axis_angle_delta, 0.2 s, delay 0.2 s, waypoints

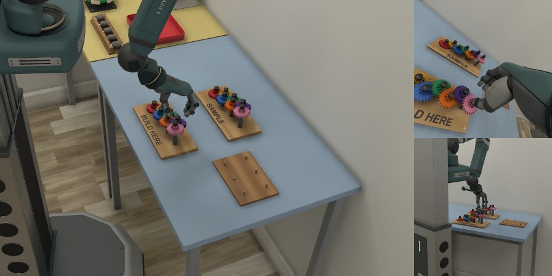R 391 38 126, 4 0 -100, 100 7 4, 30, tips 15 24 124, 24 70 125, 7 70 125. Base. Camera 280 -1133 1096, 12 73 -67, 99 -12 6

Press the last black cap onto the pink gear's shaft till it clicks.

position: 2.1 2.3 4.1; rotation: 0.02 0.52 0.86 3.8; gripper: 3.1; thumb: 0.0 0.0 0.1; index: -0.1 0.0 0.0; middle: 0.0 -0.1 0.0
base: 0.0 0.0 0.0
